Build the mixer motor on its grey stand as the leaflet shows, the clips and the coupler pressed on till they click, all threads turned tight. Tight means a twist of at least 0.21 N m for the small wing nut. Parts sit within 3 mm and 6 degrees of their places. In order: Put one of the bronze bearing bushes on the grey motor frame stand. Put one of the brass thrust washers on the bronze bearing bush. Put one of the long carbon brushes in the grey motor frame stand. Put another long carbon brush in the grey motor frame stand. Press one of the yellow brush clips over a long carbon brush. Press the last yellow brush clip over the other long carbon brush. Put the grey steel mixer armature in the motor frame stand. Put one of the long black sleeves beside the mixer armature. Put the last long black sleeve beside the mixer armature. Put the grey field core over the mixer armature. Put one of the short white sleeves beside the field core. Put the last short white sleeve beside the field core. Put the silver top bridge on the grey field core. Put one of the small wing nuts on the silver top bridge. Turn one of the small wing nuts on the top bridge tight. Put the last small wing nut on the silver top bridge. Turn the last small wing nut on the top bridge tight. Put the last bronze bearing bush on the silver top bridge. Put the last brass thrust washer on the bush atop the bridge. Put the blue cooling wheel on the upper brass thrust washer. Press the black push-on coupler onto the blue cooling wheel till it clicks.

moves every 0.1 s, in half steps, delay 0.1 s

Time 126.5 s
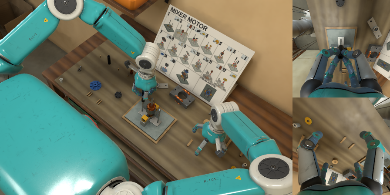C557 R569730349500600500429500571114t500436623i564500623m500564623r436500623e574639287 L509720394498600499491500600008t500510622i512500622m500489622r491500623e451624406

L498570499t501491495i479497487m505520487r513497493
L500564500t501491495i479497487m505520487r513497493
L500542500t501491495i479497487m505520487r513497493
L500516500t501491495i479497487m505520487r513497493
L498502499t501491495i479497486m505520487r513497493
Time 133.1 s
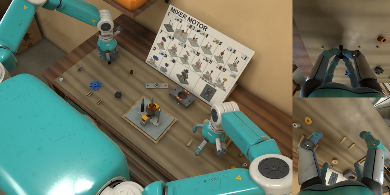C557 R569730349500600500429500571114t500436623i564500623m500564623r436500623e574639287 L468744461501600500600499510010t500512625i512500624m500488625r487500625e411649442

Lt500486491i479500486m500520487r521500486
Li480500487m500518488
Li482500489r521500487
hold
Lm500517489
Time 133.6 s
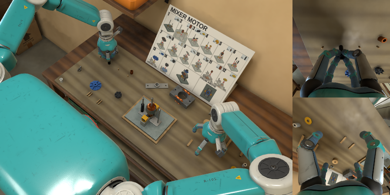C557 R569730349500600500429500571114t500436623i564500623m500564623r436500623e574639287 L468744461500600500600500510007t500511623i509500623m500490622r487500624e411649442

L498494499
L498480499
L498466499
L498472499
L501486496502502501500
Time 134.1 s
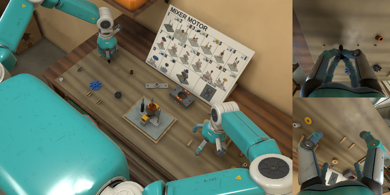C557 R569730349500600500429500571114t500436623i564500623m500564623r436500623e574639287 L468740461501600500600499510007t500511623i509500623m500490622r487500624e410647442

L513496477502510501500
L528498456500520500500
L545496433500530500500m499517489r522500486e541492487
L557494418500538500500m499517490e554490482
L561486410500542500500m499517490
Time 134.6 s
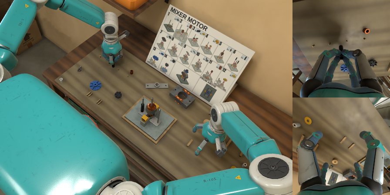C557 R569730349500600500429500571114t500436623i564500623m500564623r436500623e574639287 L475739451500600500600500492007t500511623i509500623m500490622r487500624e414645441

L561478410500544500500m498517490
L558464413500544500500m498517490
L554452418500542500500i483501490m498517490
L553440422500542500500m498517490
L551436425500542500500i483501490m498517490
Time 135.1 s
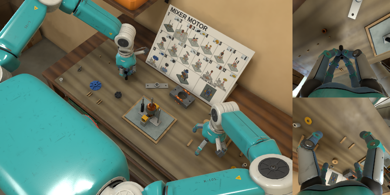C557 R569730349500600500429500571114t500436623i564500623m500564623r436500623e574639287 L491731428500600500589500454007t500511623i509500623m500490623r487500624e428641434

L548432428500542500500i483501490m498517490e538470466
L548430428500542500500i483501490m498517490
L550432427500542500500i483501490m498517490
L548432426500542500500i483501490m498517490
L548432426498544499500t499488493i483501490m497517489r522501485
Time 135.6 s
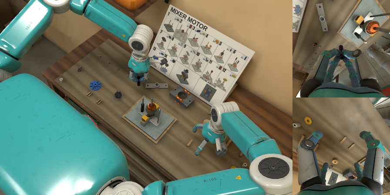C557 R569730349500600500429500571114t500436623i564500623m500564623r436500623e574639287 L505714409500600500564500423007t500511623i509500623m500489623r487500624e438635425

L548432426498544499500t499488493i483501490m497517489r522501485
L548432428500542500500t499488493i483501490m497517489r522501485
L550432427500542500500t499487493i483501490m497517490r522501486
L551442425500542500500t499487493i483501490m497517490r522501486
L548462426500540500500t499487493i483501490m497517490r522501486
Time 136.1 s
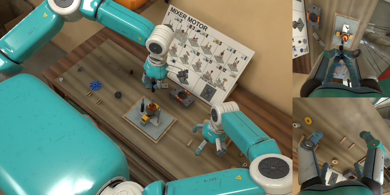C557 R569730349500600500429500571114t500436623i564500623m500564623r436500623e574639287 L519696390500600500529500404007t500511623i509500623m500490622r487500623e449631413

L533520447500530500500t499487493i483501490m497517490r522501486
L516570474501516498500t499487492i483501490m497517490r522501486e525536485
L505578494501506498500t499487492i483501490m497517490r522501486e514534499
L501554498t499487492i483501490m497517490r523501486e509524502
L500526497t499487493i483501491m497517490r523501486
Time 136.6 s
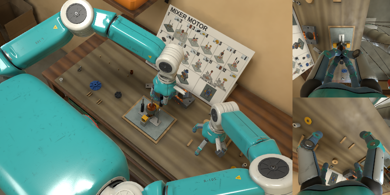C557 R569730349500600500429500571114t500436623i564500623m500564623r436500623e574639287 L525706381500600500510500401007t500510623i509500623m500489622r487500623e458637404

Lt499488493i484501491m497517490r523501486
L497498500t499488492i484501490m497517489r523501485
Lt499487492i483501490m496517489r523501485
Lt499487492i484501490m496517489r523501485
Lt499487493i484501490m496517490r523501485
Lt499487493i484501490m496517490r523501485
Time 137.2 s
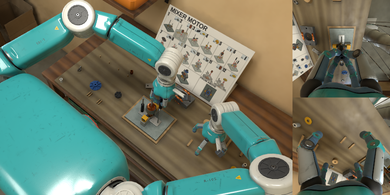C557 R569730349500600500429500571114t500436623i564500623m500564623r436500623e574639287 L525709381500600500510500401007t500510623i509500623m500490622r487500623e459639404

Lt499487493i484501491m496517490r523501485
Lt499487493i484501491m496517490r523501485
Lt499487493i484501491m496517490r523501485
Lt499487492i484501490m496517490r523501485
L500498497t499487492i484501490m496517490r523501485
L501502498499500502500t499487492i484501491m496517490r523501485
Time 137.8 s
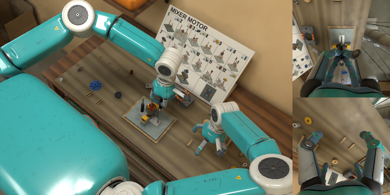C557 R569730349500600500429500571114t500436623i564500623m500564623r436500623e574639287 L525709381500600500510500401007t500511623i509500623m500489622r487500623e459639404

L503506497499500504500t499487493i484501491m496517490r523501485
L501506496t499488493i484501491m496517490r523501485
L500506497t499488493i484501491m496517490r523501485
L498508499t499487493i484501491m496517490r523501485
L498510499t499487493i485501491m496517490r523501485
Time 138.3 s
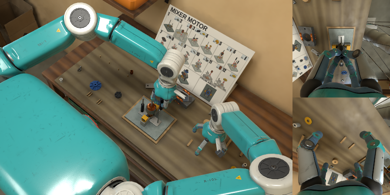C557 R569730349500600500429500571114t500436623i564500623m500564623r436500623e574639287 L526710380498600500510500401008t500510623i509500623m500489623r487500623e460641403

Lt499487492i485501491m496517490r523501485
Lt499488492i485501491m496517490r523501485
Lt499488492i485501491m496517489r523501485
Lt499488493i485501491m496518489r523501485
Lt499488493m496518489r523501485
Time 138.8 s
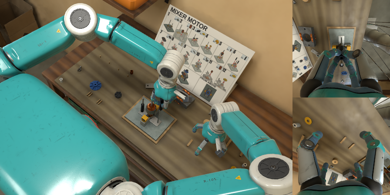C557 R569730349500600500429500571114t500436623i564500623m500564623r436500623e574639287 L526711380499600500510500401007t500510622i509500623m500489623r488500623e460641403

Lt499488493m495518489
Lt499488493m495518489
Lt499488493m495518490
Lt499488493m495518490
Lt499488494m495518490
Lt499488493i485500492m495518489
Lt499488493m495518489
L497500500t499488493m495518489
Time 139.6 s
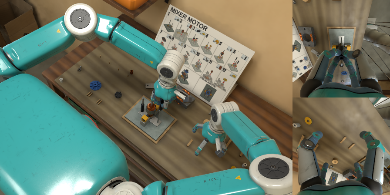C557 R569730349500600500429500571114t500436623i564500623m500564623r436500623e574639287 L526711380499600500510500401007t500510622i509500623m500489622r488500623e460641403

L496494499t499488493m495518489
L497494497t499488493m495518489
L497496497t499488493m495518489
Lt499488493m495518489
L497498497t499488493m495518489
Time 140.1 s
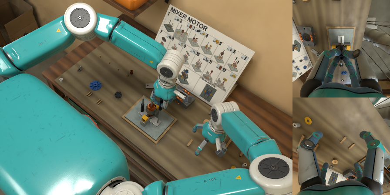C557 R569730349500600500429500571114t500436623i564500623m500564623r436500623e574639287 L526711380498600500510500401008t500510622i510500623m500489622r488500623e460641404

L498502499t499488493m495518489
L498506499t499488493m495518489
L498506499t499488493m495518489
Lt499488493m495518489
Lt499488493m495518489
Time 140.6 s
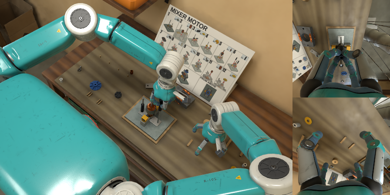C557 R569730349500600500429500571114t500436623i564500623m500564623r436500623e574639287 L525712380498600500510500401008t500510622i510500623m500489622r488500623e460642404

Lt499488493m495518489
L498500499t499488493m495518489
L498526499t499488493m495518489
L498554499t499488494m495518490
L500568497t499489494m495518490
L501570498t499488493m495518489
L498570499t499488493m495518489
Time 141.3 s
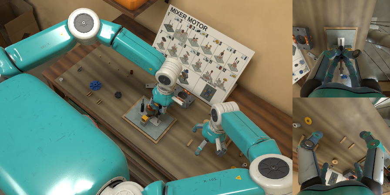C557 R569730349500600500429500571114t500436623i564500623m500564623r436500623e574639287 L525722380498600500510500401008t500510623i510500623m500489623r488500623e462647404

L498566499501500498500t499488493i485500492m495518489
L498542499t499488493m495518489
L498516499t499488493m495518489
L498502499t499488493m495518489
Lt498488493m494518489
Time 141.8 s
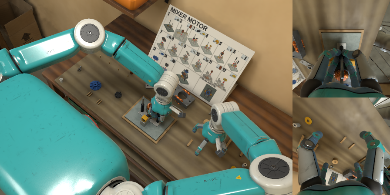C557 R569730349500600500429500571114t500436623i564500623m500564623r436500623e574639287 L525736380499600500510500401008t500510623i510500623m500489623r488500623e463655404

Lt498488493m494518489
Lt498488493m494518489
Lt499491495i489500494m498514492r518500489
Lt500497499i496500498m498505498r506500497
Lt500501500i501500500m500499500r499500500
Lt500502500i502500500m500498500r498500500
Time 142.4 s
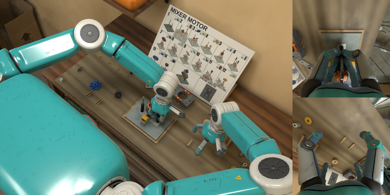C557 R569730349500600500429500571114t500436623i564500623m500564623r436500623e574639287 L525736380499600500510500401008t500511623i510500624m500489623r487500623e463656404

Lt500503500i503500500m500497500r497500500
Lt500504499i504500499m500496499r497500499
Lt500504500i506500500m500496500r496500500
Li505500500m500497500r498500500
Li503500500
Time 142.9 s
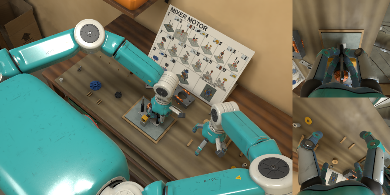C557 R569730349500600500429500571114t500436623i564500623m500564623r436500623e574639287 L525736380499600500510500401018t500516623i514500623m500484623r483500623e463655404

Lr501500500
R497498503 L498492499
R492500522 L498472499
R486504545 L500446497
R481510570 L500416500
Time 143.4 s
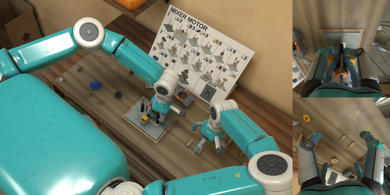C557 R568730353500600500429500571114t500436623i564500623m500564623r436500623e574639289 L525733380499600500510500401021t500517623i517500623m500483623r483500623e463654404

R477514588e483518590 L496396502e484436500
R473514597e475522596 L486388507498496499500
R471514598500500500500e471528592 L472396516500488497500
R473514597e467534587 L446422534500478497500
R474514595e463538583 L424452549500472500500
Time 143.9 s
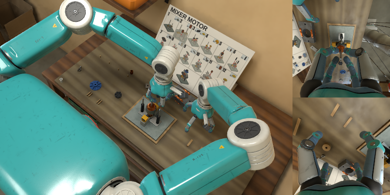C557 R562735377500600499429500571114t500436623i564500623m500564623r436500623e569645312 L522707383501600500516500401021t500517623i517500623m500483623r483500623e457638407

R473514597e454542584 L411480559499470502500
R474514598 L408498559499468502500
R474512598 L408512559502468501500
R476512592 L409520560502468501500
R482510573 L411528559500470500500
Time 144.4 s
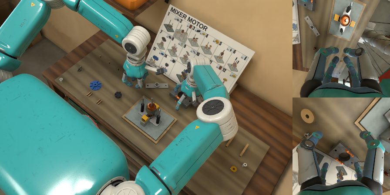C557 R556739403500600499429501571114t500436623i564500623m500564623r436500623e556658334 L498705399500600500544500410021t500517623i517500623m500483623r483500623e437627422

R487506551 L412534557500470500500e424496539
R493502525 L413538556500468500500e427498533
R498498506 L414538554500468500500e426504530
R501496498 L413538556499468502500
L413538558500468503500
